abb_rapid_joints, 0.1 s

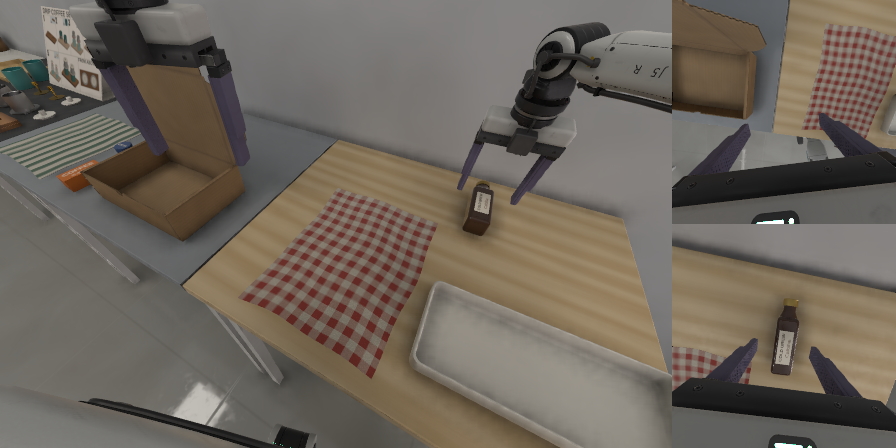R joints 106 19 -116 52 -69 79 -138, 638 -211 79, 10 -2 -100, -25 -97 0, 96. L joints 137 50 -118 95 -61 97 -140, 441 290 227, 0 0 -100, 0 -100 0, 128. Torso joints 263. Base. Camera 148 17 432, 67 14 -73, 21 -98 0
T_ROB_R: MoveAbsJ [105.7,19.5,-115.9,51.7,-69.2,79.5,-137.7], vmax, fine, tool0;
T_ROB_R: g_MoveTo 96.4;
T_ROB_L: MoveAbsJ [137.1,49.9,-118.2,95.3,-60.7,97.3,-140.1], vmax, fine, tool0;
T_ROB_L: g_MoveTo 128.0;
Set_torso [263.4];
Set_base [0.0,0.0,0.0];

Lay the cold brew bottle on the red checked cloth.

T_ROB_R: MoveAbsJ [103.5,19.5,-116.2,51.8,-70.1,77.4,-137.4], vmax, fine, tool0;
T_ROB_R: g_MoveTo 87.4;
